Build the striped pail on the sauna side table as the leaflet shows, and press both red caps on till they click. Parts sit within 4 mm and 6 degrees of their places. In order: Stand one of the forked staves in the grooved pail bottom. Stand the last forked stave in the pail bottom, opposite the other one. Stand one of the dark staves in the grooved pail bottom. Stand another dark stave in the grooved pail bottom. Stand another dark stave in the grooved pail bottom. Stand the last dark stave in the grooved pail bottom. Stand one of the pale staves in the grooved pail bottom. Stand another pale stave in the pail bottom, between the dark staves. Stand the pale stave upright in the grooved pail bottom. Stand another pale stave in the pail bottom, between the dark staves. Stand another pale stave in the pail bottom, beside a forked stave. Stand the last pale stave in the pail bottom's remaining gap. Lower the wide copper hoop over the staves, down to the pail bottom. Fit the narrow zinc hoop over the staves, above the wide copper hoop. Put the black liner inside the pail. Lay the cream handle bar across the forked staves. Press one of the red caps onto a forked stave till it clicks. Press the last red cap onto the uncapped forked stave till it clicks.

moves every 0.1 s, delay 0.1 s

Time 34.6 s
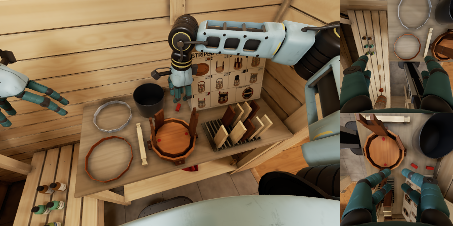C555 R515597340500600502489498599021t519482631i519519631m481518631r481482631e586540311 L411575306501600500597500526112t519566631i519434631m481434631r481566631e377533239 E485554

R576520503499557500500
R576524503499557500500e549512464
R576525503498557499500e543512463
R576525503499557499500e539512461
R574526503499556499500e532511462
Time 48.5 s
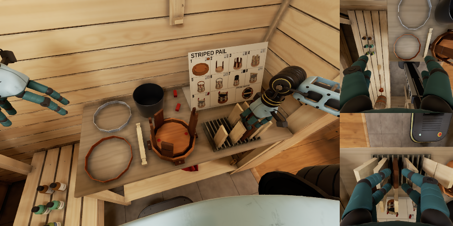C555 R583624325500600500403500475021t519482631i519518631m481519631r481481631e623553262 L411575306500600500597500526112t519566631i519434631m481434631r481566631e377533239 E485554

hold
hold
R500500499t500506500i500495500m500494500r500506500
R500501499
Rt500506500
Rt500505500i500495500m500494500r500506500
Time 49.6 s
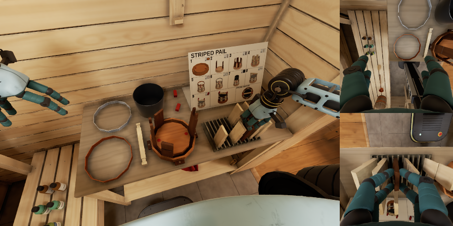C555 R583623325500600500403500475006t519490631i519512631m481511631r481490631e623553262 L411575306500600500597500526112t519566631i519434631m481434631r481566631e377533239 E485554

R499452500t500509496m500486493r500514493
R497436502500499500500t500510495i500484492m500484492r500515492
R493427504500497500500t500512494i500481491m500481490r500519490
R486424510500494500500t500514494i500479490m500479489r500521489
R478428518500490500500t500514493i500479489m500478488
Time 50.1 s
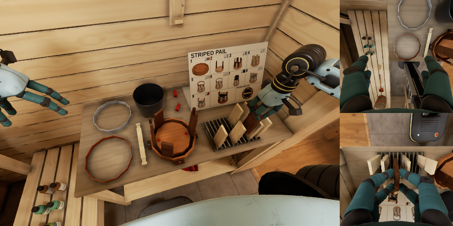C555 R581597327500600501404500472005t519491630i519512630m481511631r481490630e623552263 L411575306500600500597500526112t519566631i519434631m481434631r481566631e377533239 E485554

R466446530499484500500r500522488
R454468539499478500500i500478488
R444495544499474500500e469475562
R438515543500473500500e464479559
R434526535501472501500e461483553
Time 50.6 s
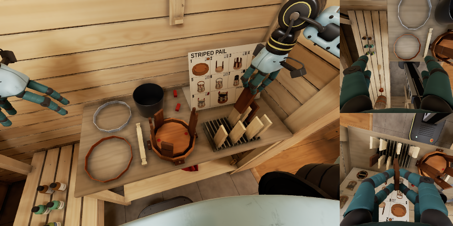C555 R565585341500600499414499448005t519491630i519512630m481511631r481490630e613542287 L411576306500600500597500526112t519566631i519434631m481434631r481566631e377533239 E485554

R431531526501471501500
R428532514501471501500
R426533503501471501500
R426533493501472502500
R428532486501473502500e455504530
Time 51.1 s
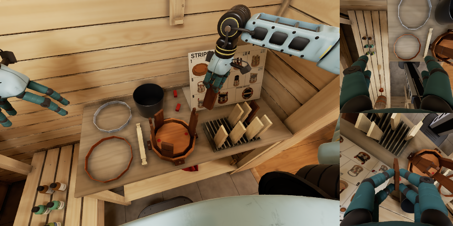C555 R536598350501600498443499418005t519491630i519512630m481511631r481490630e595541305 L411576306500600500597500526112t519566631i519434631m481434631r481566631e377533239 E485554

R433532484501476502500
R441533484501479501500
R457531487500484501500
R473527491500490501500
R487520495
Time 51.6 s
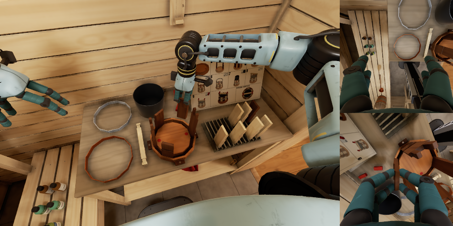C555 R512612344501600498470498404005t519491630i519512630m481511631r481490630e580544314 L411576306500600500597500526112t519566631i519434631m481434631r481566631e377533239 E485554

R496514498
R500507499
hold
hold
hold
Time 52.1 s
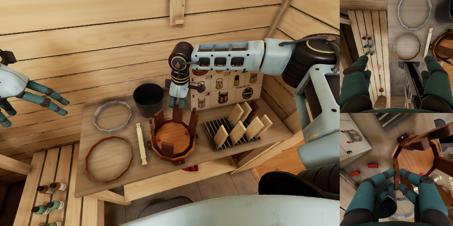C555 R509616344500600498473498404005t519491630i519512630m481511631r481490630e578546315 L411576306500600500597500526112t519566631i519434631m481434631r481566631e377533239 E485554

Rt500513494
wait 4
R502499499
hold
hold
R501500499
hold
hold
R501500500500498500500
R501501501500497500500
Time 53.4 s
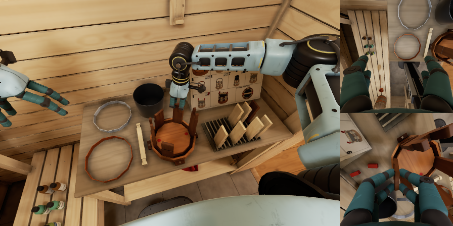C555 R510616344500600498473498404005t519491630i519512630m481511631r481490630e579546315 L411576306500600500597500526112t519566631i519434631m481434631r481566631e377533239 E485554

R501503501500497500500
R501505500
R501508499
R501511499
R501514499
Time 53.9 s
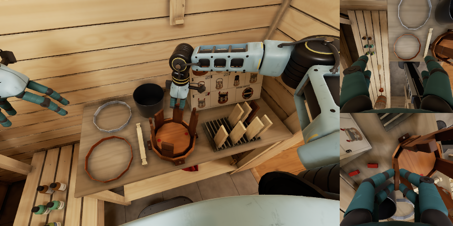C555 R510619344500600498476498403005t519491630i519512630m481511631r481490630e578547315 L411576306500600500597500526112t519566631i519434631m481434631r481566631e377533239 E485554

R501515499
R501511499
hold
hold
Rt500512495i500477488m500477488
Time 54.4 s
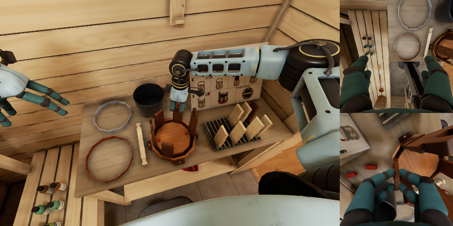C555 R510623345500600498476498403005t519491630i519512630m481511631r481490630e578549315 L411576306500600500597500526112t519566631i519434631m481434631r481566631e377533239 E485554

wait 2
R501503499t500506498i500488495m500488495r500511495
Rt500501500i500501500m500501500r500501500
Rt500498500i500502500m500502500r500498500
R502501500t500496500i500504500m500504500r500496500
R502494500t500493500i500506500m500505500r500493500
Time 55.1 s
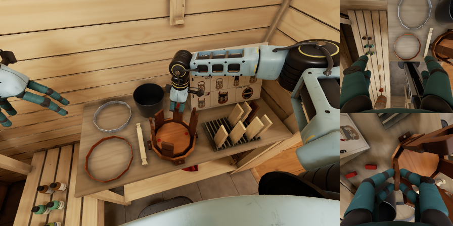C555 R510623345500600498476498403009t519489631i519514631m481513631r481488631e578549315 L411576306500600500597500526112t519566631i519434631m481434631r481566631e377533239 E485554

R502484499t500492500i500506500m500506500r500493500
R503469499500498500500t500495500i500503500m500504500r500495500
R508456499500494500500
R525450501500483500500
R543452503500471500500
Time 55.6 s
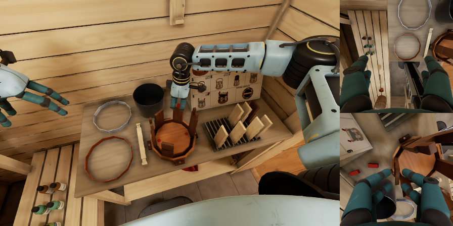C555 R511613345500600499480499402022t519482631i519519631m481519631r481481631e582544313 L411576306500600500597500526112t519566631i519434631m481434631r481566631e377533239 E485554

R562466504500459500500e545490476
R573481504500452500500e549496470
R578496504500448499500
R579506505500447499500
R579512505500447499500
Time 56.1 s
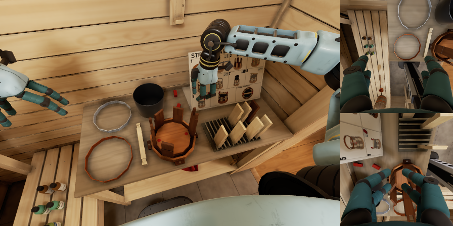C555 R541602347500600500547500412022t519482631i519519631m481519631r481481631e601543301 L411575306500600500597500526112t519566631i519434631m481434631r481566631e377533239 E485554

R579515504500447499500
R579516504500447500500
R579517504500447500500
R579517504500447500500
R577517505501448500500
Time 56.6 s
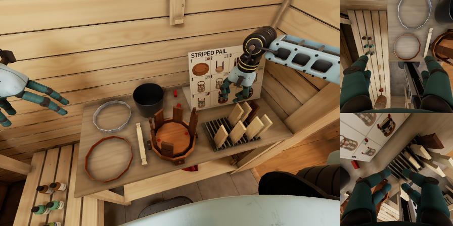C555 R570609349499600499593500463022t519482631i519519631m481519631r481481631e615548285 L411575306500600500597500526112t519566631i519434631m481434631r481566631e377533239 E485554

R571517504501452500500
R561517503501459499500
R542516501501472499500
R523515501501484499500
R509510500500493499500
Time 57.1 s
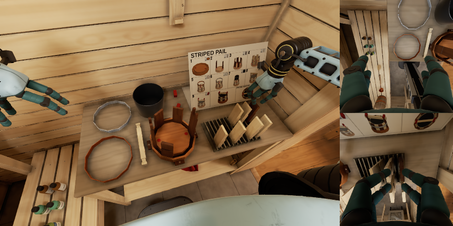C555 R596616350499600500598501521022t519482631i519519631m481519631r481481631e618550278 L411575306500600500597500526112t519566631i519434631m481434631r481566631e377533239 E485554

hold
hold
hold
hold
hold
hold
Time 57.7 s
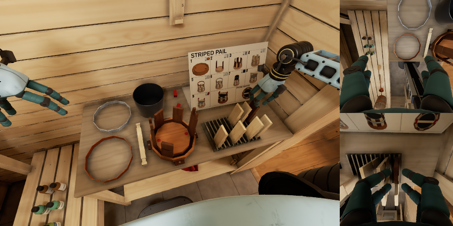C555 R597618351500600500597500525022t519482631i519519631m481519631r481481631e618550278 L411575306500600500597500526112t519566631i519434631m481434631r481566631e377533239 E485554

R498499499
hold
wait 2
R499505498
R499511498
R499516498
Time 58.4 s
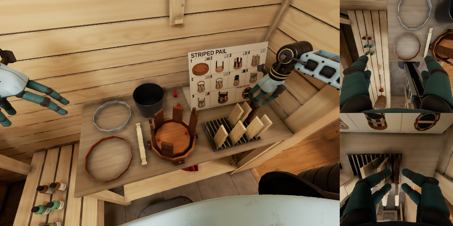C555 R597619351500600499597500525022t519482631i519519631m481519631r481481631e618550278 L411575306500600500597500526112t519566631i519434631m481434631r481566631e377533239 E485554

R500516499
R500511499
hold
hold
hold
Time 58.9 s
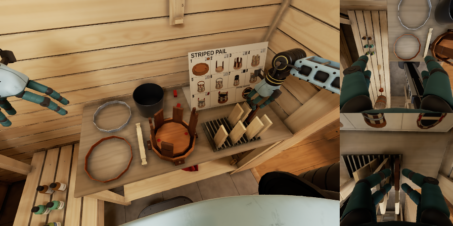C555 R597624351500600500597500525022t519482631i519519631m481519631r481481631e618551279 L411575306500600500597500526112t519566631i519434631m481434631r481566631e377533239 E485554

R500500499t500504500i500496500m500495500r500504500
R500501499
hold
R499500499t500504500i500496500m500495500r500504500
Rm500495500r500504500
Rt500504500i500496500r500504500
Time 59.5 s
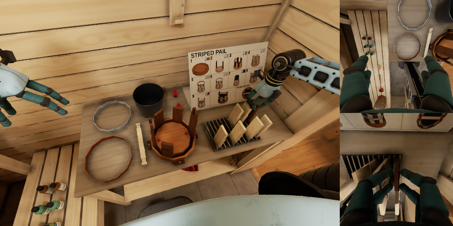C555 R597624351500600500597500525012t519487631i519515630m481513631r481486631e617551279 L411575306500600500597500526112t519566631i519434631m481434631r481566631e377533239 E485554

Rt500503500i500496500r500504500
R500498499t500499500m500501500r500499500
R500493499t500504498i500493497m500491496r500508497
R500485499t500510495i500485492m500482491r500516492
R500470499t500516493i500479489m500475487r500524488
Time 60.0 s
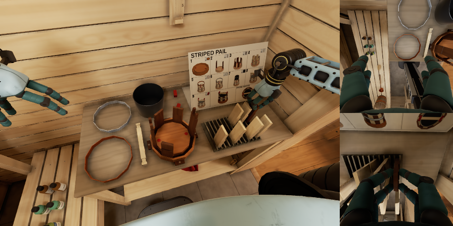C555 R597623351500600500597500525006t519489630i519511630m481510631r481488631e618550279 L411575306500600500597500526112t519566631i519434631m481434631r481566631e377533239 E485554

R499455499m500477488
R499440498t500514494r500522489
R497429498500501500500
R494424496500502500500
R489423493499504500500
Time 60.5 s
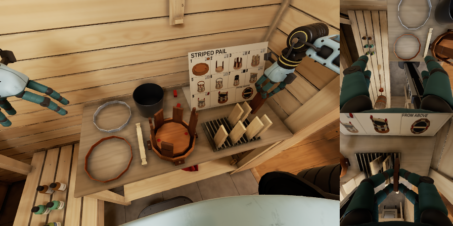C555 R596599350500600501597500524005t519490630i519511630m481510630r481489630e619548277 L411575306500600500597500526112t519566631i519434631m481434631r481566631e377533239 E485554

R479427487499508500500
R468433481499512500500e494487509
R454449474499517500500e494487508
R443467468499521499500
R437490463499524499500
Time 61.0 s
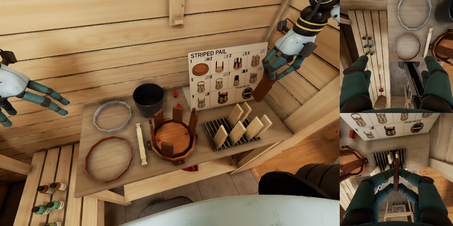C555 R582574343500600501600500506005t519490630i519511630m481510630r481489630e617544279 L411576306500600500597500526112t519566631i519434631m481434631r481566631e377533239 E485554

R434508462499526499500
R435522462499526500500
R436530463499525501500
R437534463499524501500
R438536464499524501500
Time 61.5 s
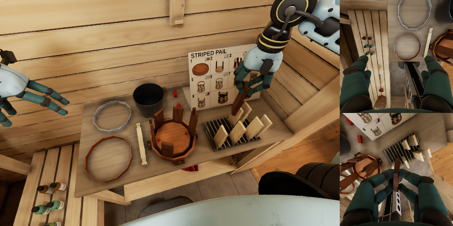C555 R555582328502600501595498470005t519490630i519511630m481510630r481489630e615543284 L411576306500600500597500526112t519566631i519434631m481434631r481566631e377533239 E485554

R439538464499523501500e479493529
R440540465499523501500
R441542465499522501500
R444545466499522501500
R451546470500519502500
